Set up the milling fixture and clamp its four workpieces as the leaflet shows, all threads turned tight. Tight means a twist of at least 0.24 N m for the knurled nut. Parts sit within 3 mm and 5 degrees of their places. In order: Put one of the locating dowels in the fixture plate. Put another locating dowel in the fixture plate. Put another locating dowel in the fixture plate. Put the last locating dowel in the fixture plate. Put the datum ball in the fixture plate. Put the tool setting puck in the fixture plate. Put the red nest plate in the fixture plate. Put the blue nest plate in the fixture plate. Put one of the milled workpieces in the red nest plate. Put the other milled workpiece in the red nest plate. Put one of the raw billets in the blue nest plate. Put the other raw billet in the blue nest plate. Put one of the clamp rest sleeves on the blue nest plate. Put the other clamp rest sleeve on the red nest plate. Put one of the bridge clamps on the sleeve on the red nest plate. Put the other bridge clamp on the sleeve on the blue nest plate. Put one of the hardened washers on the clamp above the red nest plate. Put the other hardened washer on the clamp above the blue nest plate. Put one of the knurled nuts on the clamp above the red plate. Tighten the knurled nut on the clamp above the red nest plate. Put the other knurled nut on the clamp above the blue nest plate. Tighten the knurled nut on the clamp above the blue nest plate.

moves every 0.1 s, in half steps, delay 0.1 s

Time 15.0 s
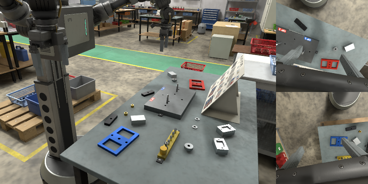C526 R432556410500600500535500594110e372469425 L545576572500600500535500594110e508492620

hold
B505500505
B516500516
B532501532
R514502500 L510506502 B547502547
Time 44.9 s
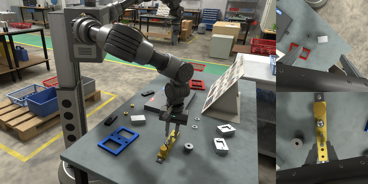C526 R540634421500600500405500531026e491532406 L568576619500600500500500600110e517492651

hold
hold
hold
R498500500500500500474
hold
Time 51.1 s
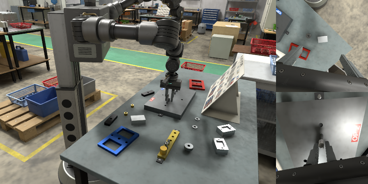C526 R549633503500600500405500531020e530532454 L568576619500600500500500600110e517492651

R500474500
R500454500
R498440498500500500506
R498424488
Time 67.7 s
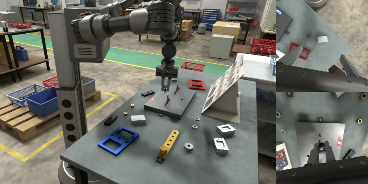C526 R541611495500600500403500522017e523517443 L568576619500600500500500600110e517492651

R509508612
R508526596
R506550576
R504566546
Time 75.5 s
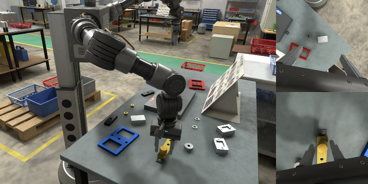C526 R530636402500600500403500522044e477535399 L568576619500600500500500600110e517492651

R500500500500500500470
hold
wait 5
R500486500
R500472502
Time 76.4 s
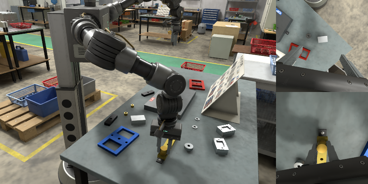C526 R530636402500600500403500522027e477535399 L568576619500600500500500600110e517492651

R502452508
R506444520
R518452552
R530470584
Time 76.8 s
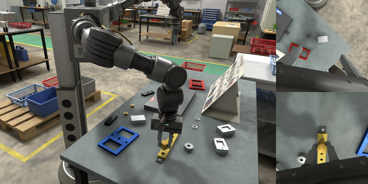C526 R531626404501600500403501523027e476532398 L568575619500600500500500600110e517492651

R540488604
R541496608e564488532
R539498610e570490540
R537496610e570492542
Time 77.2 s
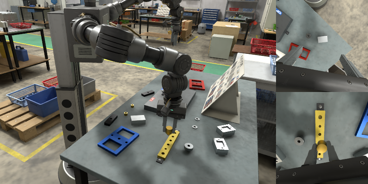C526 R539624425500600500403500522027e489530405 L568576619500600500500500600110e516493651

R537498610e572494548
R539498610
R539500608
R541496610
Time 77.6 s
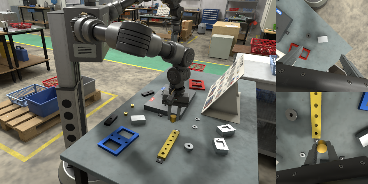C526 R547624447500600500403500522027e504530416 L568576619500600500500500600110e517492651

R539498608
R539498608
R539498610e564496582
R537498610
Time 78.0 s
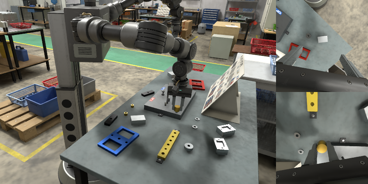C526 R555624469500600500403500522027e518530432 L568576619500600500500500600110e517492651

R539496608
R539498608
R540498606
R538500602
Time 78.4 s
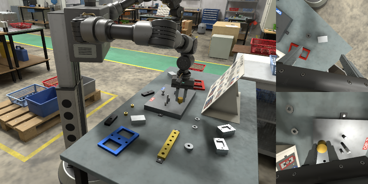C526 R563624491500600500403500522027e528531451 L568576619500600500500500600110e517492651

R532504590
R524512572
R516516544
R508516520
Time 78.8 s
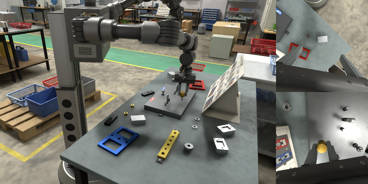C526 R569625508500600500403500522027e533534466 L568576620500600500500500600110e517492651

R502510504
R500504500
hold
hold
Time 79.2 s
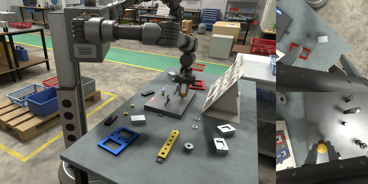C526 R570627509500600500403500522027e533535467 L568576619500600500500500600110e517492651

R500504500
R500510500e502500504
R498514500
R500512500
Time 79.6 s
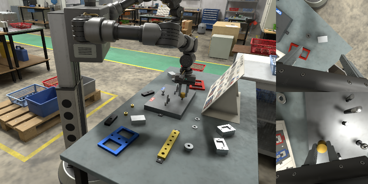C526 R570629509500600500403500522027e533535467 L568576619500600500500500600110e517492651

R498514500
R500512500
R500512500
R500510500
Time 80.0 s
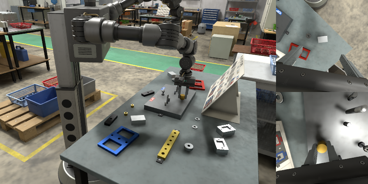C526 R570632509500600500403500522027e533537468 L568576619500600500500500600110e517492651

R500506500
hold
hold
hold
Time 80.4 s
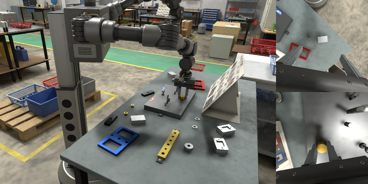C526 R570632509500600500403500522027e533538468 L568576619500600500500500600110e517492651

R500504500500500500511
hold
hold
hold
hold
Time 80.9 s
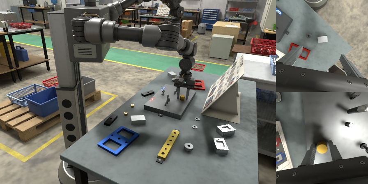C526 R570633509500600500403500522038e533538468 L568576619500600500500500600110e517492651

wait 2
R500488500
R500474500
R498456498
R494446488
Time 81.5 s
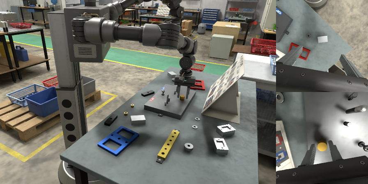C526 R569629509500600500403500522038e533535467 L568576619500600500500500600110e517492651

R482444464e488444458
R468452434e478442432
R456464414e468456412
R454474404
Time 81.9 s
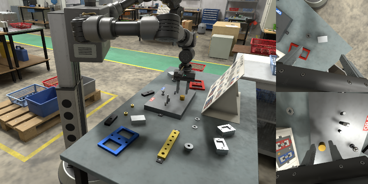C526 R564618498501600500403501522038e529525454 L568576620500600500500500600110e517492651

R452478402
R452478404
R452478404
R452478404
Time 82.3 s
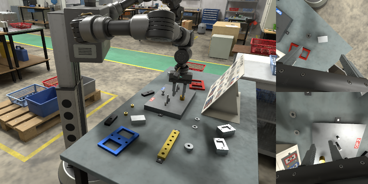C526 R555614478501600500403501522038e519522434 L568576619500600500500500600110e517492651

R452476402e436484420
R452478404e430482422
R454478404
R456480412
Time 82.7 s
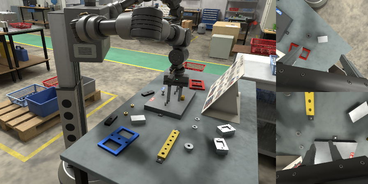C526 R545610459501600500403501522038e505519418 L568576619500600500500500600110e517492651

R462482422e438490450
R470486438e452484466
R480490458e466484478
R488494476
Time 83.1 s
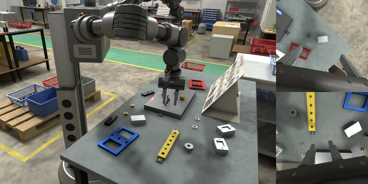C526 R539606445500600500403500522038e494517410 L568575619500600500500500600110e517492651

R494498490
R498498496
hold
hold
B500500496
